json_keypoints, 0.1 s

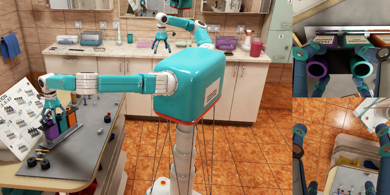R 390 -299 319, 0 0 -100, 0 100 0, 126, tips 0 -73 123, 72 0 123, 0 72 123, -72 0 123. L 502 537 137, -1 1 -100, 80 -60 -1, 60, tips 0 37 122, 38 0 123, 0 -37 123, -36 0 123. Base. Camera -556 1188 868, 52 -72 -47, -81 -59 0
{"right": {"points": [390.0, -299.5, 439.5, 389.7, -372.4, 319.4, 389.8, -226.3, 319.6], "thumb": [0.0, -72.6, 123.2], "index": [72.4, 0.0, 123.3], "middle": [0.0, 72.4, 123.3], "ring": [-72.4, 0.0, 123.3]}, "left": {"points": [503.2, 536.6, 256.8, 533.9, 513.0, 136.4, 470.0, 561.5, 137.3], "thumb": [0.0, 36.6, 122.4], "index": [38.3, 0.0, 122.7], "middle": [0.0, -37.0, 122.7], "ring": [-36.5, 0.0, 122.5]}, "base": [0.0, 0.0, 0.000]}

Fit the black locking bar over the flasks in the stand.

{"right": {"points": [390.1, -299.6, 439.5, 389.8, -372.4, 319.3, 389.9, -226.3, 319.6]}, "left": {"points": [503.1, 536.5, 257.0, 527.9, 517.4, 136.6, 475.9, 557.0, 137.3], "thumb": [0.0, 40.6, 122.9], "middle": [0.0, -38.0, 122.7], "ring": [-38.5, 0.0, 122.6]}}
